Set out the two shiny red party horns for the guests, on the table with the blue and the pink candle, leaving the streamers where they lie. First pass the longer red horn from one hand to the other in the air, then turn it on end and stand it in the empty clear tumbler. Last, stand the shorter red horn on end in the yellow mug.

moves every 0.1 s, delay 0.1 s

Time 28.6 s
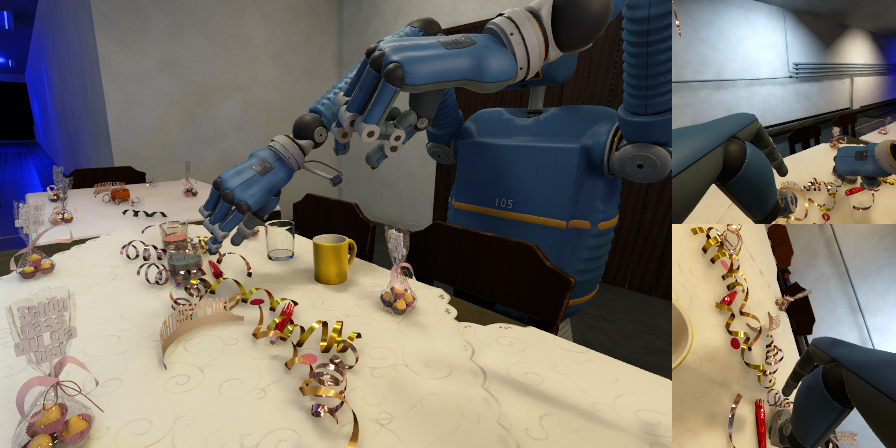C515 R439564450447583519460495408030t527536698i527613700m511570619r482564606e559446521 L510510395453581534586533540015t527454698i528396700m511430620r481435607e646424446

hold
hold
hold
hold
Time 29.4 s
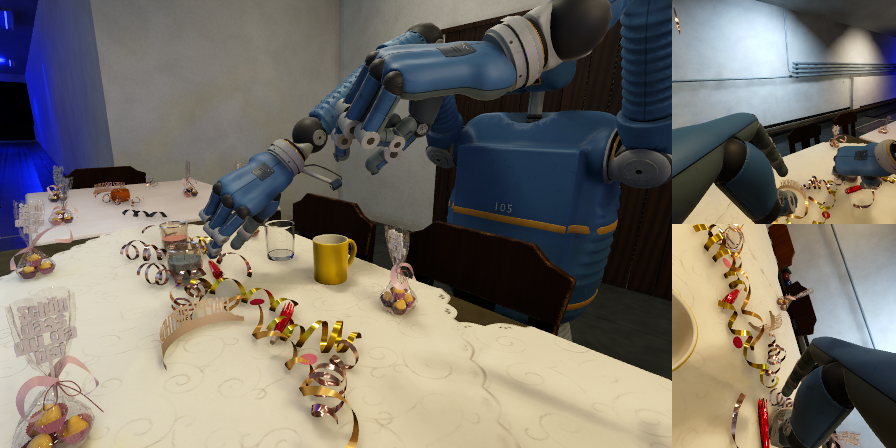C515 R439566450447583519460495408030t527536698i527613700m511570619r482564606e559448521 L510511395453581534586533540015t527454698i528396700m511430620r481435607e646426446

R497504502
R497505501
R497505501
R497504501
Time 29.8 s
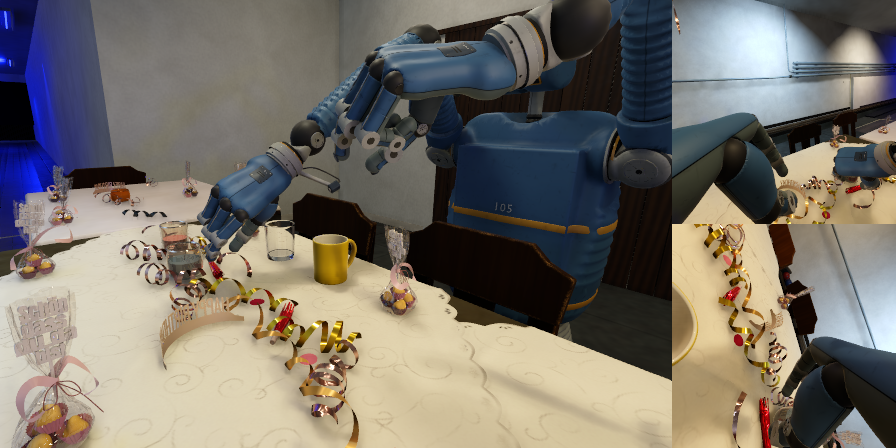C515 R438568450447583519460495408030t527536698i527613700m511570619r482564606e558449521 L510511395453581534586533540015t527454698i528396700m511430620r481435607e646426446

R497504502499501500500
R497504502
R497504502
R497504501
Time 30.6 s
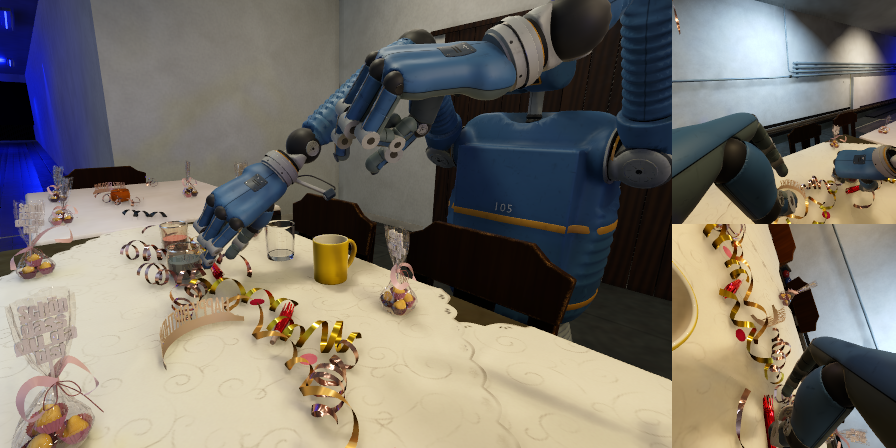C515 R435572450447583519459495409030t527536698i527613700m511570619r482564606e555453520 L510511395453581534586533540015t527454698i528396700m511430620r481435607e646426446

R499504501
R498505501
R498506501
R499505502
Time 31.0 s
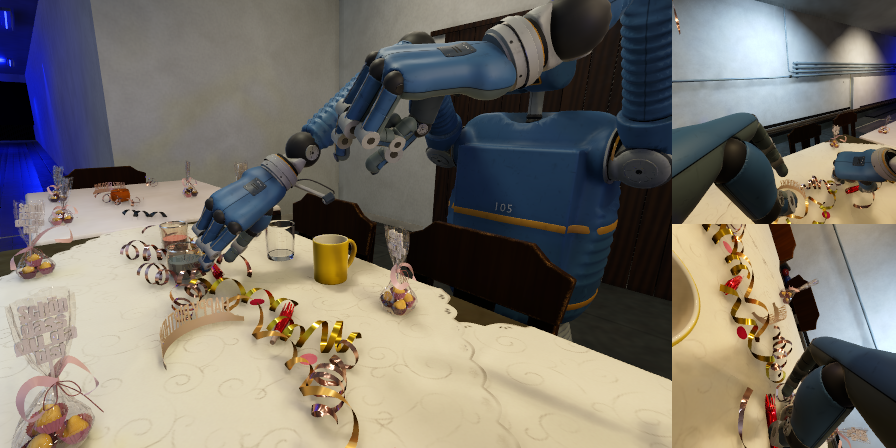C515 R434574450447583519458495409030t527536698i527613700m511570619r482564606e555454519 L510511395453581534586533540015t527454698i528396700m511430620r481435607e646426446

R499505502500500500500
R500504502
R500505501
R500505501
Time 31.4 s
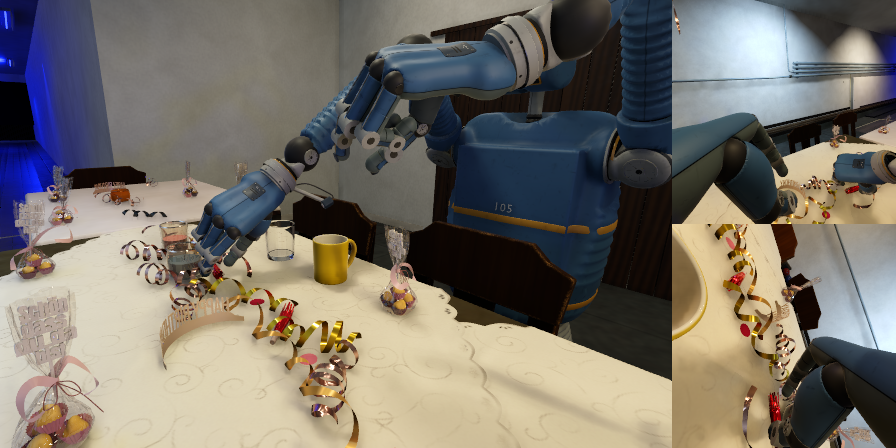C515 R434577450447583520458495409030t527536698i527613700m511570619r482564606e553456519 L510511395453581534586533540015t527454698i528396700m511430620r481435607e646426446

R500505501
R501505501
R501505501
R501504501
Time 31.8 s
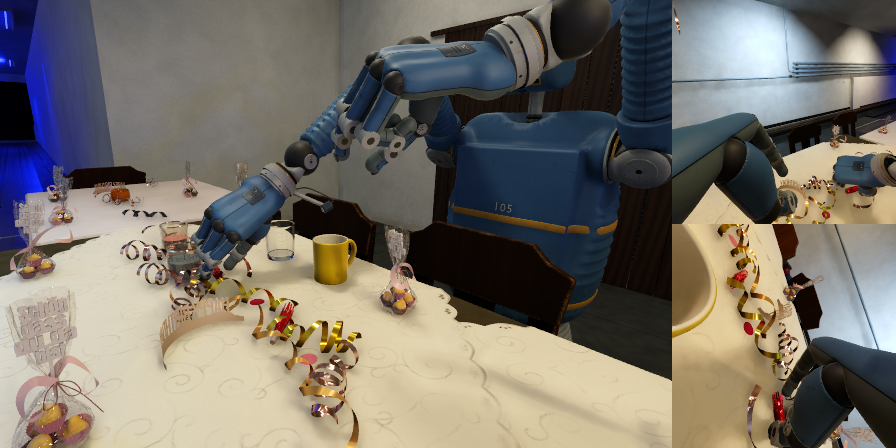C515 R434579450447583519458495409030t527536698i527613700m511570619r482564606e553457518 L510511395453581534586533540015t527454698i528396700m511430620r481435607e646426446

R501498501
hold
hold
hold
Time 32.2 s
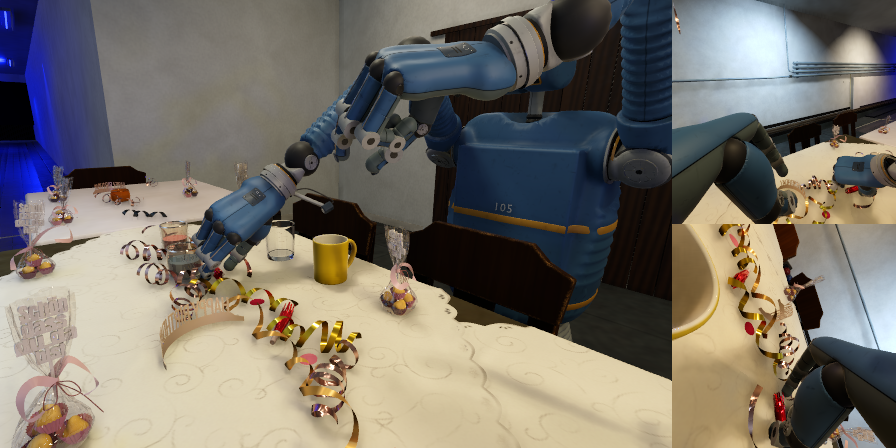C515 R434579450447583520458495409030t526536698i527613700m511570619r482564606e553457518 L510511395453581534586533540015t527454698i528396700m511430620r481435607e646426446

hold
hold
R502499502500502500500t500502500i500499500
R504498503500504500500t500503500i500497500m500500499r500500499
R506498503500505500500t501507499i501493499m500500496r500501496
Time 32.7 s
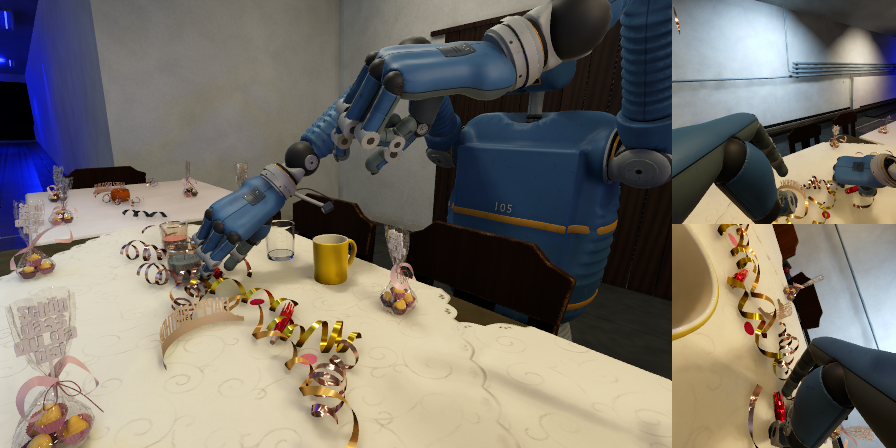C515 R434579451448583520457495410029t526537698i527613700m511570619r482564606e553457517 L510511395453581534586533540015t527454698i528396700m511430620r481435607e646426446

R506498502500505500500t501508499i501492499m500499495r500500495
R505498502500506500500t501511498i501490498m500499495r500500495
R505498502500506500500t501509498i501491498m500500495r500500495
R504498502t499497501i499503501m500501505r500500505
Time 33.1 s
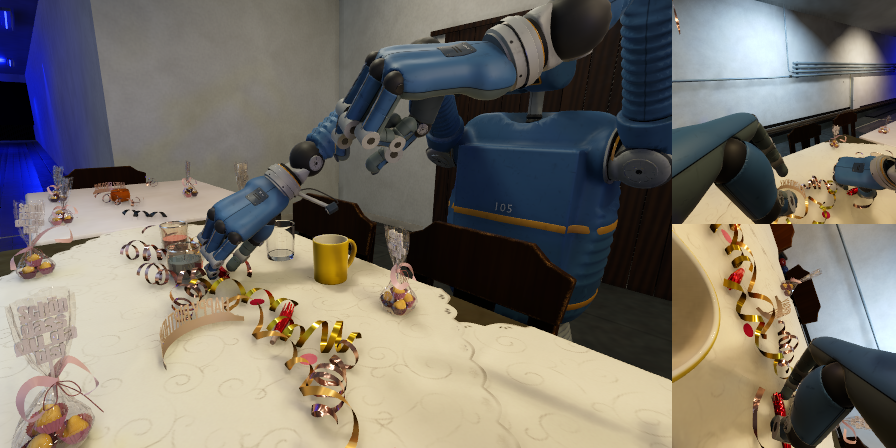C515 R436579451450583524450495414011t527549696i529602698m511569613r482565600e561460511 L510511395453581534586533540015t527454698i528396700m511430620r481435607e646426446

Rt499492502i499508502m500500504
hold
Rm500501503
hold
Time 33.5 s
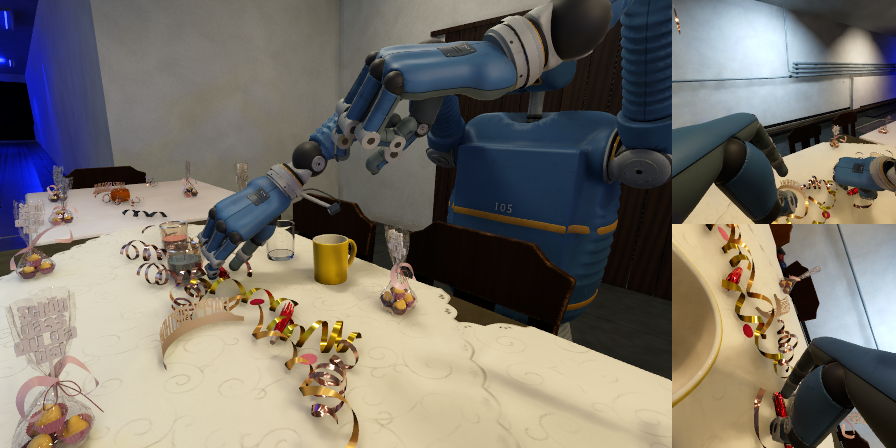C515 R437579452450583525449495414022t526541698i528609700m511569617r482565606e563461510 L510511395453581534586533540015t527454698i528396700m511430620r481435607e646426446

Re494507498
hold
hold
Re493506499
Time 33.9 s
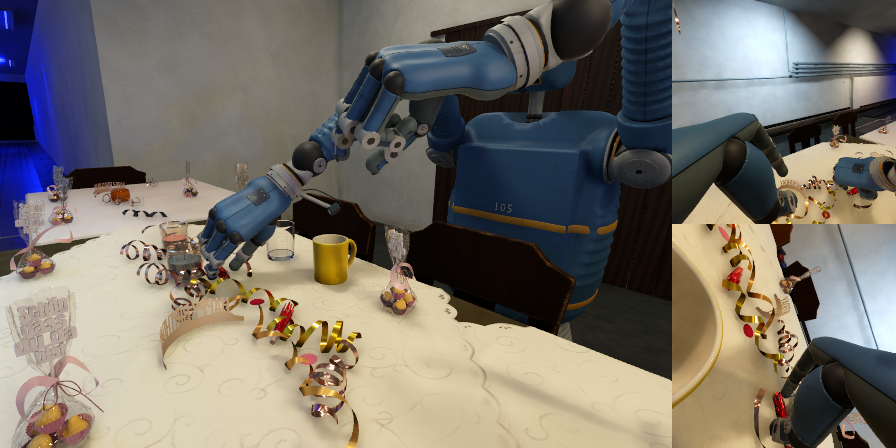C515 R437579451450583525449495414023t526541698i528610700m511570619r482565606e563460510 L510511395453581534586533540015t527454698i528396700m511430620r481435607e646426446

hold
hold
Re492506500
hold
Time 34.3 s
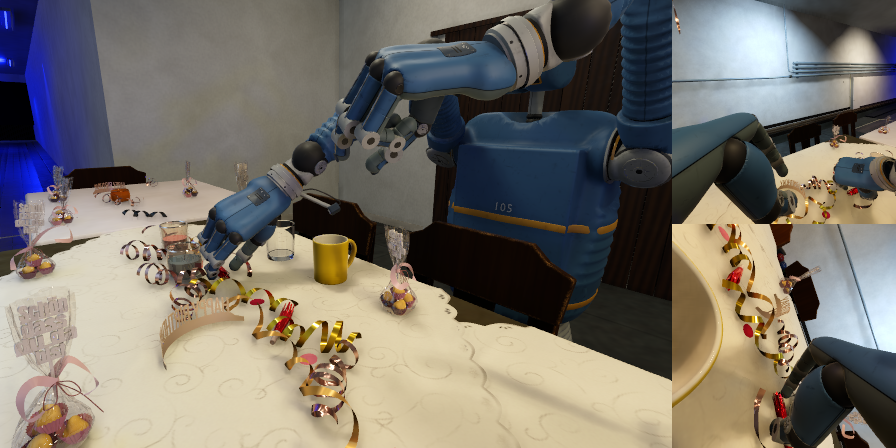C515 R437579452450583525449495414023t526541698i528610700m511570619r482565606e562460510 L510511395453581534586533540015t527454698i528396700m511430620r481435607e646426446

hold
Re491505501
hold
hold
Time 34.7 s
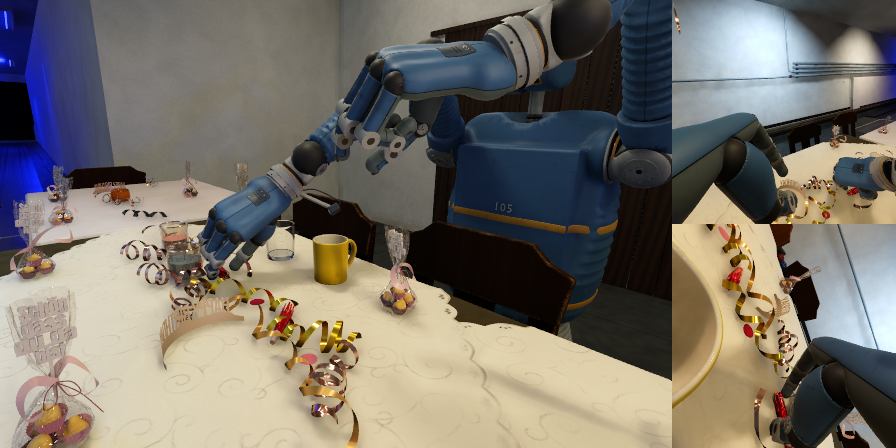C515 R437579452450583525449495414023t526541698i528610700m511570619r482565606e562460510 L510511395453581534586533540015t527454698i528396700m511430620r481435607e646426446

Re490505502
hold
hold
Re489504502
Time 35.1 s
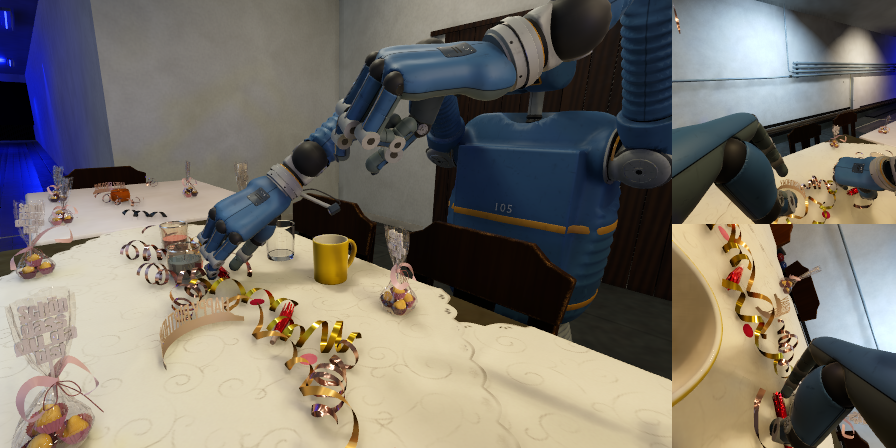C515 R437579452450583525449495414023t526541698i528610700m511570619r482565606e562460511 L510511395453581534586533540015t527454698i528396700m511430620r481435607e646426446

hold
Re487503504
hold
Re486502506
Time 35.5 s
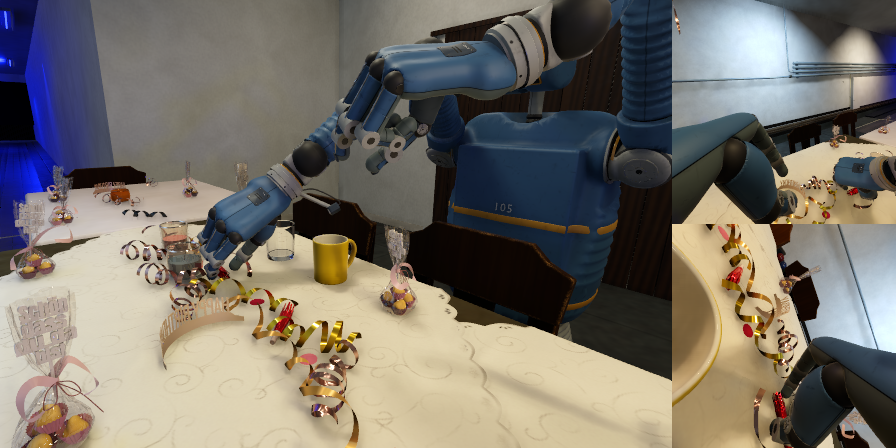C515 R437579452450583525449495414023t526541698i528610700m511570619r482565606e561459512 L510511395453581534586533540015t527454698i528396700m511430620r481435607e646426446

hold
Re483501508
Re480500511
Re477499513
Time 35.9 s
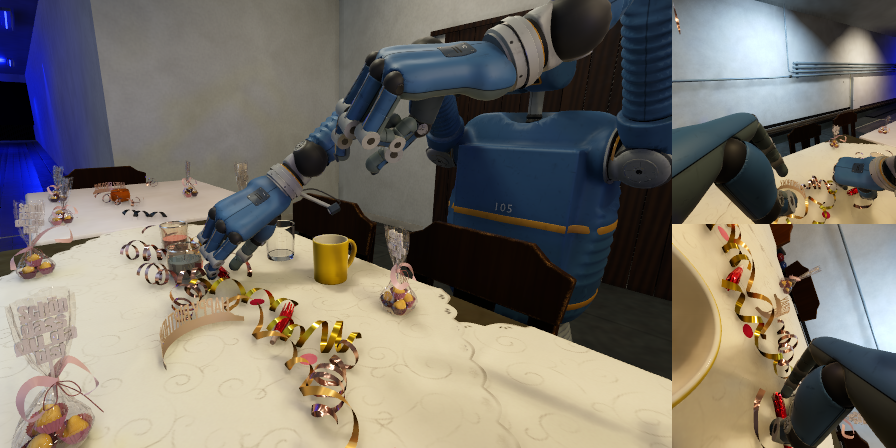C515 R437579451450583525449495414023t526541698i528610700m511570619r482565606e560459512 L510511395453581534586533540015t527454698i528396700m511430620r481435607e646426446

R501500502e474498516
Re471497519
Re467497523
Re464498525
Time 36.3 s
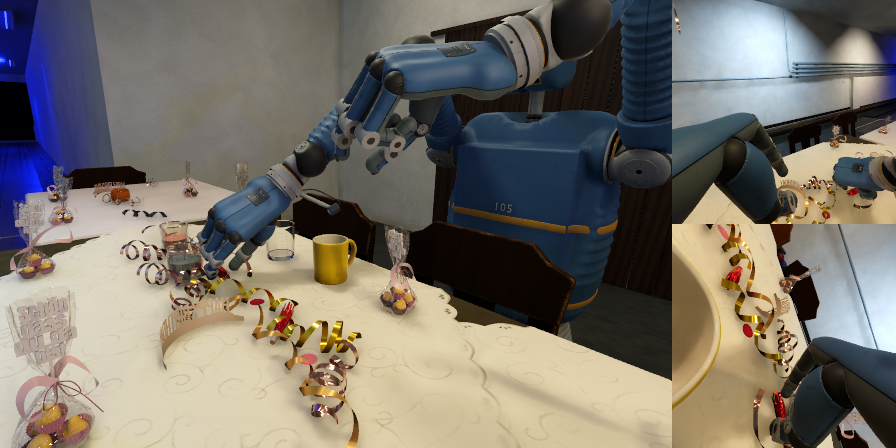C515 R437579451450583525449495414023t526541698i528610700m511570619r482565606e555457517 L510511395453581534586533540015t527454698i528396700m511430620r481435607e646426446

Re462500527
Re462502528
R502499503t500502500i499499500e466505525
R504499503500502499500t501506499i500496499m500500498r500500498e478506514
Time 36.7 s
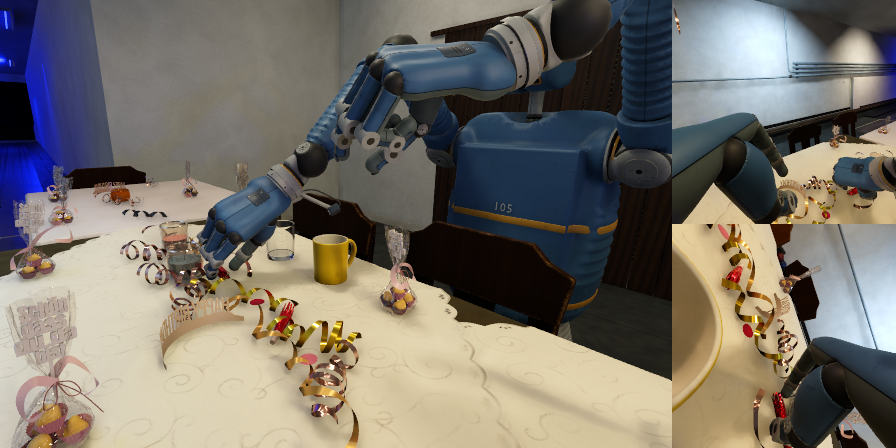C515 R437579451449582525449495414023t526541698i528610700m511570619r482565606e545454526 L510511395453581534586533540015t527454698i528396700m511430620r481435607e646426446

R505499503500504499500t500501500i499500500m499500500r500500501e489507503
R507498502500506500500t500503500i500497500m500500499r500500499e496507496
R507499503500506500500t500499501i500501501m500500501r500500501e498508495
R507499503500506500500t500501500i500499500m500500501
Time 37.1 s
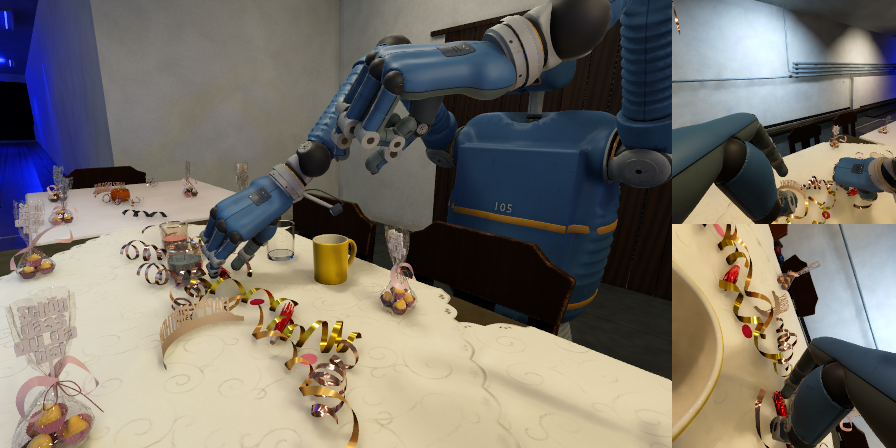C515 R438579452451583528444495417019t527544698i528608700m511570618r482565606e542454529 L510511395453581534586533540015t527454698i528396700m511430620r481435607e646426446

R505499504500505500500t500505499i501494499m500500498r500500498
R505498502500504500500t500501500i500499500m500500501r500500501
R504498502500503500500t500503499i500497499m500500499r500500499
R503499502500502500500t500499501i500500501m500500502r500500502
